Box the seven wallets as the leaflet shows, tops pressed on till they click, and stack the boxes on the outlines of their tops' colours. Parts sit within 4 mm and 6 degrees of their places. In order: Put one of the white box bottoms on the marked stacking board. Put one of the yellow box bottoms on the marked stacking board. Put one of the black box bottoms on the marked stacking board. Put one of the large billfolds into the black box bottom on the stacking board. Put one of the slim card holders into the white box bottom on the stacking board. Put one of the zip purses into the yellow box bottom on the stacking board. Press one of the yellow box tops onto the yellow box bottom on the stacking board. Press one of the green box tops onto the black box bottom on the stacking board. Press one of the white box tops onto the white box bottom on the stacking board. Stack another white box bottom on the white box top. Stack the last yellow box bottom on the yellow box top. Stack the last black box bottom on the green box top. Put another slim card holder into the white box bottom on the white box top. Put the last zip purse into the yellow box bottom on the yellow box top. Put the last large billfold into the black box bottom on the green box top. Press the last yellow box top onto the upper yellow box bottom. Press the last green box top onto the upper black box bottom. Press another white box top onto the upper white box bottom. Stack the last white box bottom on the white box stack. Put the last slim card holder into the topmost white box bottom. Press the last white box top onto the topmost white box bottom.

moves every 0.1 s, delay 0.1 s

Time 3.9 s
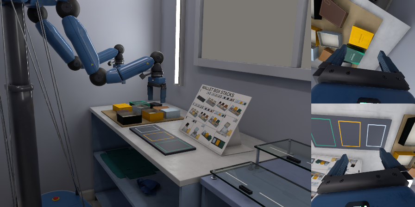C513 R508583641500600500434500575094e433548627 L440576765500600500434500575094e373538727

hold
R499500504
R497500509500500500460
R493502520501500499460
R489505531502500498460
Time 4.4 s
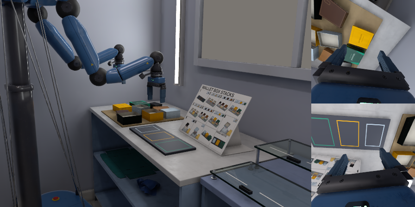C513 R507583643500600500434500575094e433548628 L441576765500600500434500575094e373538727

R487507541503500497500
R485508547503500496500
R484509549504500495500
R485509549505500495460
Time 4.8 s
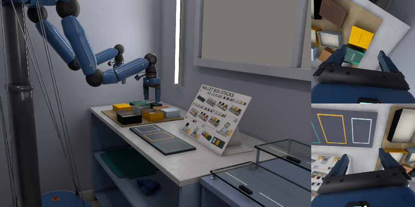C513 R501586662505600504434501575083e427550631 L441576765500600500434500575094e373538727

R485509549505500495460
R485509550505500495462
R485509550505500495500
R485509549505500495500
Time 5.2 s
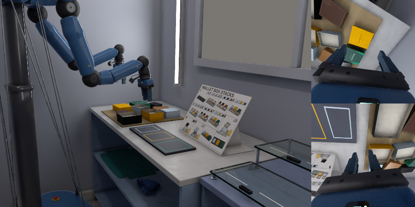C513 R493591684513599510434500575026e421551634 L441576765500600500434500575094e373538727

R485509549505500494500
R485509549506500494500
R485508550506499494500
R485508550505500494500
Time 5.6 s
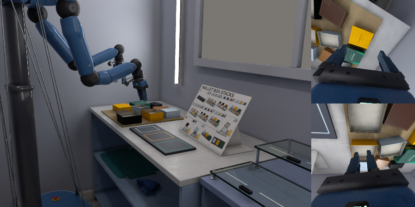C513 R486595705521596518434500575024e418551638 L441576765500600500434500575094e373538727

R485509550505500495500
R485508550505500495500
R485508549504500495500
R485509548504500496500
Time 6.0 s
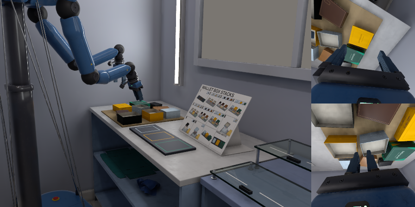C513 R479599727528593524434500576024e417549646 L441576765500600500434500575094e373538727

R486510544504500497500
R489510538503499497500
R492510528
R495509519501500499500
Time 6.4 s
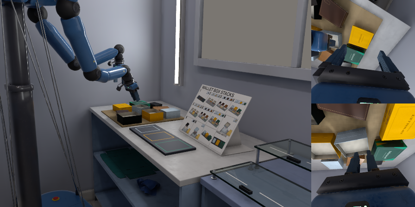C513 R473603745532590528434500575024e417546656 L440576765500600500434500575094e373538727

R498507510
R499504503
hold
hold
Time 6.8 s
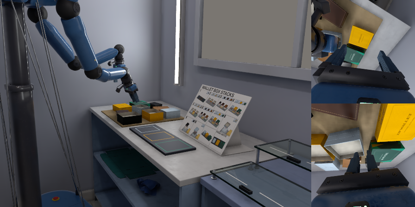C513 R472606748533590529434500575024e418544660 L441576765500600500434500575094e373538727

hold
R500501500
R500504500
R499509499501499500500
R499514499
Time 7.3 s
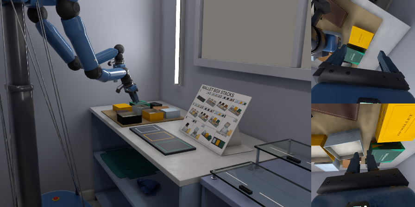C513 R472607748533590529434500575024e418543660 L440576765500600500434500575094e373538727

R500516499
R500512501
R500508500
hold
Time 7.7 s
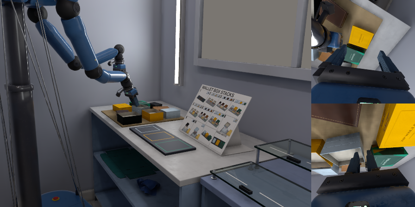C513 R471613748533590530433499575024e418543661 L441576765500600500434500575094e373538727

hold
R499500500500500500476
hold
hold
hold
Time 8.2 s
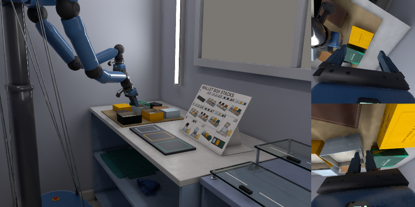C513 R471614748533590530433499575013e418543661 L441576765500600500434500575094e373538727

hold
hold
R500499500
R500494499
R500489499
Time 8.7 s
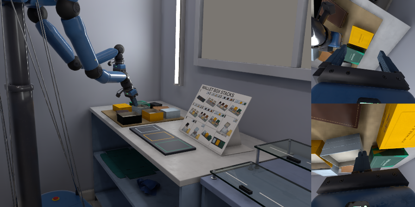C513 R471614748533590530434500575001e418543661 L441576765500600500434500575094e373538727

R500486500
R500486500
R500491500
hold
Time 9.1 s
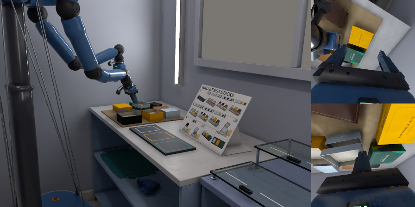C513 R471609748533590530434499575001e418544660 L441576765500600500434500575094e373538727

hold
hold
R500495496500499499500
R500490490500498499500
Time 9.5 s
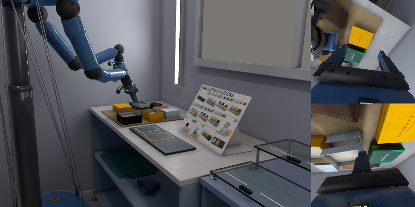C513 R471608748533590530433500575001e418544660 L441576765500600500434500575094e373538727

R501489477500494500500
R502490463500490500500
R502494454500486500500
R501497451500483500500
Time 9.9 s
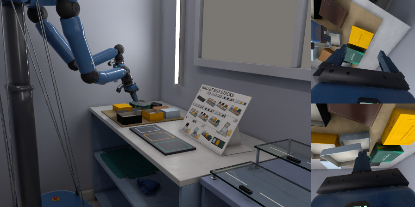C513 R472603736529590533425500566001e415548650 L440576765500600500434500575094e373538727

R501499452500482500500
R502500454500482500500
R502501456499481500500
R502501458499481500500
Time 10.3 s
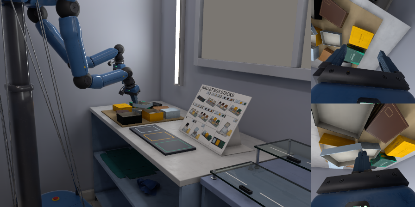C513 R474603715519590540410500544001e410553633 L441576765500600500434500575094e373538727

R502500459500482500500
R502500458500482500500
R503500458500482500500
R504500458499482499500
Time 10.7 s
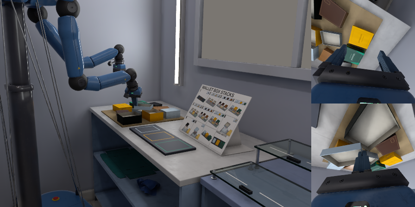C513 R475603697507589544401499517001e406554626 L441576765500600500434500575094e373538727

R505500458499481499500
R505501457499481500500
R506501456499482500500
R507500454499482500500
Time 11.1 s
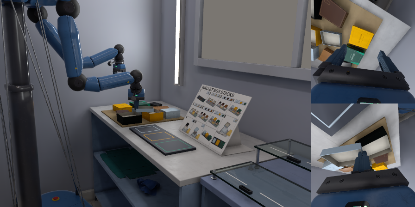C513 R477603678495590544401500489001e406554624 L440576765500600500434500575094e373538727

R508501451499481500500
R509503449499482500500
R509509450499484500500
R509516454499487500500
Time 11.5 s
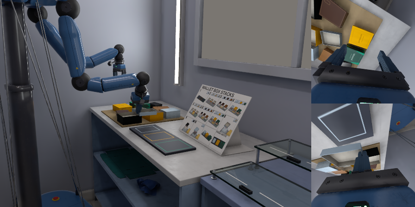C513 R481604657484589542407501462001e411554623 L441576765500600500434500575094e373538727

R506526471499492501500
R502533489
R500529498
R500521499
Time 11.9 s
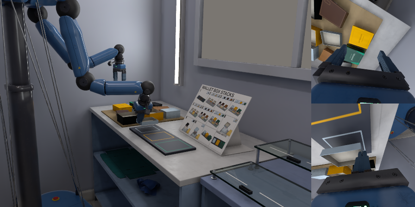C513 R484616647478589540412499453001e417553621 L441576765500600500434500575094e373538727

R500511500
R500504500
hold
hold
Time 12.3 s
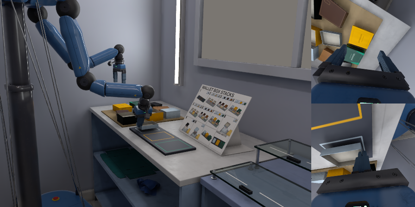C513 R484620647479590539412499453001e417553621 L441576765500600500434500575094e373538727

hold
R500503500500501499500
R501507500500501498500
R501508500
R500506500500500500515
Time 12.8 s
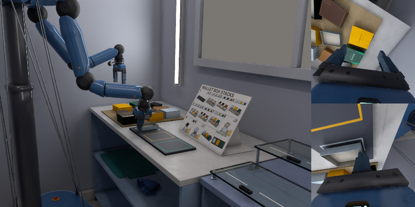C513 R484622647481590539411501454001e417553621 L441576765500600500434500575094e373538727

hold
hold
hold
hold
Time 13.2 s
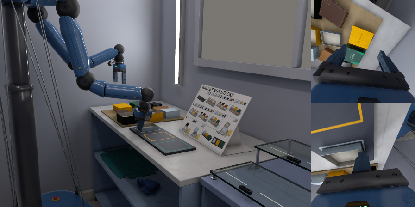C513 R484623647480590539411501454007e417553621 L441576765500600500434500575094e373538727

hold
hold
hold
R500494500
R500486501500500500508
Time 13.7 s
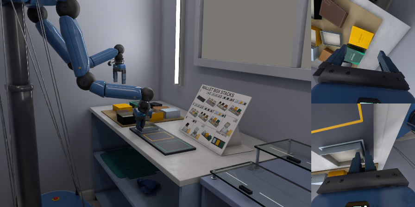C513 R484623647480590539411501454016e417553621 L441576765500600500434500575094e373538727

R501476508
R501470518499500500500
R504474533498499499500
R506483545498499499500
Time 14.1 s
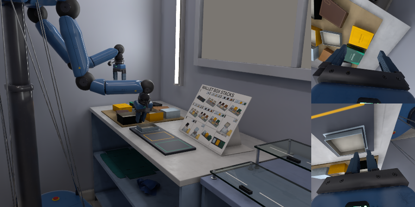C513 R484612652481591538411501454024e416553622 L441576765500600500434500575094e373538727

R507489551497499499500
R507491552497499499500
R507492552497499499500
R507492552497500498500
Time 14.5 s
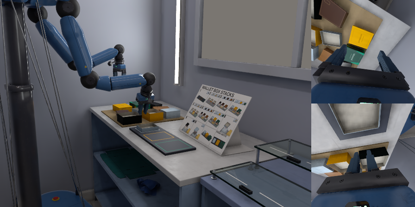C513 R487607675482593533412500453024e421552628 L441576765500600500434500575094e373538727

R506493552497500498500
R506494550497499499500
R506497545498499499500
R505502538
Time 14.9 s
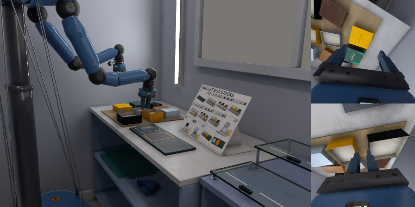C513 R489605697484595528412499452024e429548638 L440576765500600500434500575094e373538727

R504508526500500499500
R502510514
R501507505
R500503500500500500500
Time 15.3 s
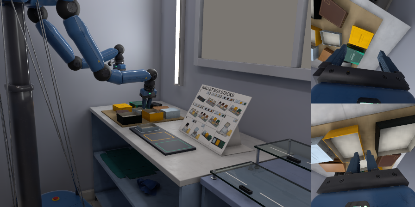C513 R490608707484595527413500451024e434544645 L441576765500600500434500575094e373538727

hold
hold
hold
R500505500
R500511500500500499500
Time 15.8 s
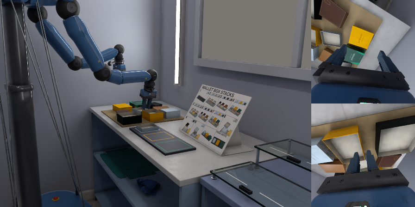C513 R490609707484595527413500451024e434544645 L441576765500600500434500575094e373538727

R500515500
R500517500
R500514500
R500509500
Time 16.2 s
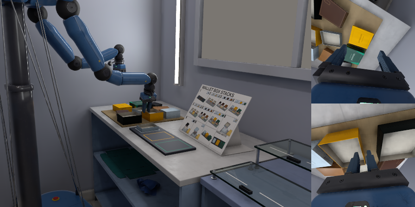C513 R490615707485595527413500451024e435543646 L441576765500600500434500575094e373538727

hold
hold
R500500499500500500476
hold
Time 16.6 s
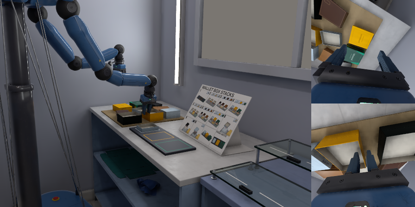C513 R490617707485595527413500451024e435543646 L441576765500600500434500575094e373538727

hold
hold
hold
hold
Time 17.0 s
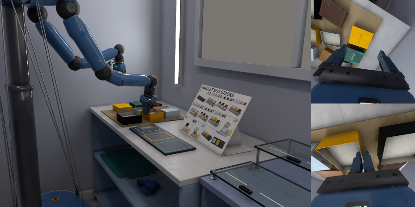C513 R490618707485595527413500451004e435543646 L441576765500600500434500575094e373538727

R499499500
R499494500
R500489500
R500486500
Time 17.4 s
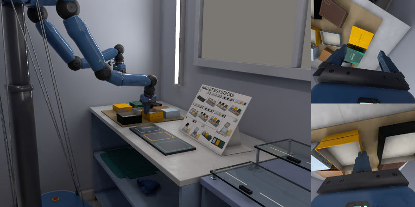C513 R490617707485595527413500451001e435543646 L441576765500600500434500575094e373538727

R500486500
R500491500
hold
hold
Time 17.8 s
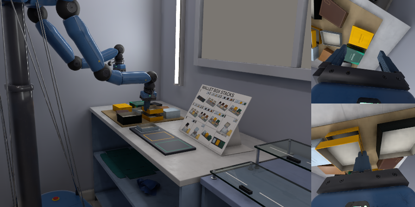C513 R490611707485595527413500451001e434544645 L441576765500600500434500575094e373538727

R500494499
R500487495500501500500
R500485483500506500500
R500488470500512500500
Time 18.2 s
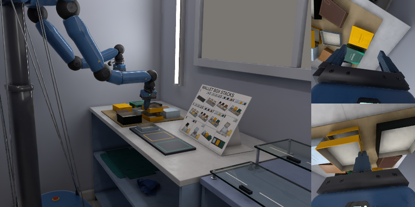C513 R490609706485595527412500452001e434544645 L441576765500600500434500575094e373538727

R501494465500516500500
R501499465500518500500
R501501468500518500500
R502502472500518500500
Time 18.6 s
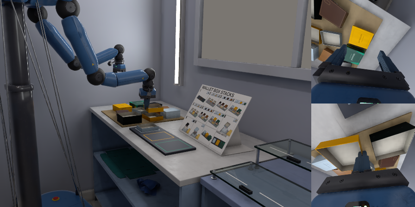C513 R491606692492595530404500473001e426549636 L440576765500600500434500575094e373538727

R502502475499518500500
R502502476499519500500
R503502476500519500500
R503502477500518500500
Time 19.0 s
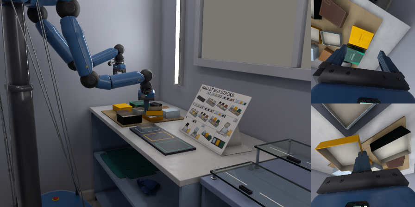C513 R492606681501595531400500501001e419552630 L441576765500600500434500575094e373538727

R504502478500518500500
R505502478500518500500
R505502478500518500500
R506501478500518500500
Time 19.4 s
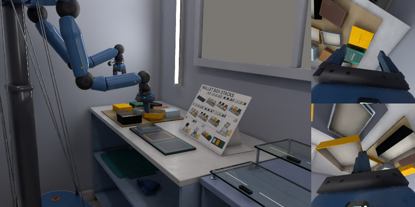C513 R494608671509595530404500528001e414553626 L441576765500600500434500575094e373538727

R506502477500518500500
R506502476500518500500
R507502475500519500500
R507502474499519500500
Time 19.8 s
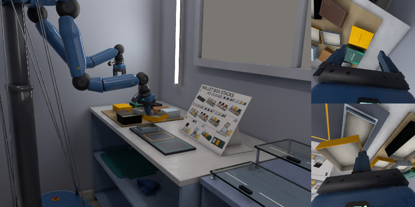C513 R498608661516595526416500554001e411554624 L441576765500600500434500575094e373538727

R508502472499518500500
R509502470500518500500
R509504466500518500500
R509507463500518500500
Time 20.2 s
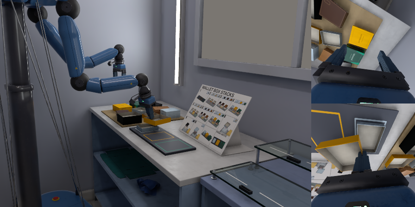C513 R501609648523595521434500575001e409554623 L441576765500600500434500575094e373538727

R508512465500515500500
R507517470499511499500
R504519482
R501517494
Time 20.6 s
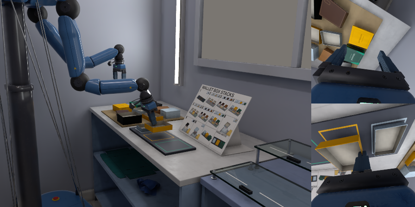C513 R505615634527595515453500588001e410554621 L441576765500600500434500575094e373538727

R500510500500500500500
hold
R500500500
hold
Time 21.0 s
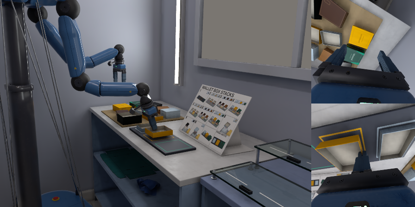C513 R506620632527595515454500589001e410554621 L441576765500600500434500575094e373538727

hold
hold
R499501500
R499504500499500500500
R499506500
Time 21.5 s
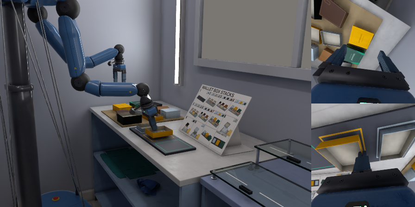C513 R506620632527595514454500589001e410554621 L441576765500600500434500575094e373538727

R500506500
R500505500
R500503500500501499515
R500502500
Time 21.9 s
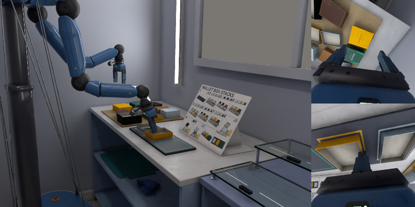C513 R506623632528595514454501589001e411554621 L441576765500600500434500575094e373538727

R500500500500500500500
R500499500
hold
hold
R500494500 L495497503501500499500
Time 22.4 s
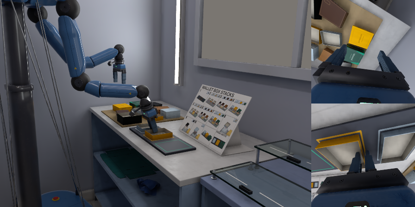C513 R506623632528595514454501589016e410554621 L441576765500600500434500575094e373538727

R499486501 L489494507502500498500
R495476506 L481490514504499495500
R491470513500500500508 L474486520507498491500
R482474525 L470483523510498488500
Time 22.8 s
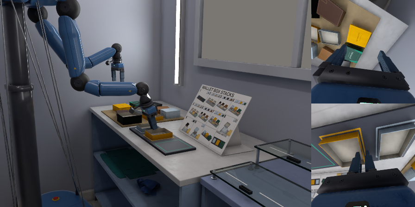C513 R505617633528595514454501589016e409554621 L436574768504600504434500575094e369541727

R474483537 L469482524511498487500
R471490543 L470483524512498488500
R471493544 L471483524512498488500
R471495544 L473484522510498489500
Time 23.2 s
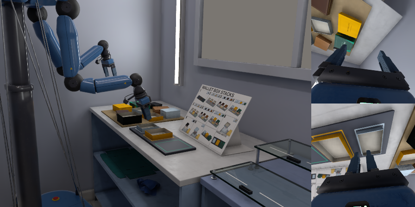C513 R495609647528595513454501589024e401555621 L423566778522596520431500573094e355548723

R471496543 L475486519508498491500
R471496544 L480489515506499494500
R471496543 L486492511504500497500
R475499538501499501500 L493496506
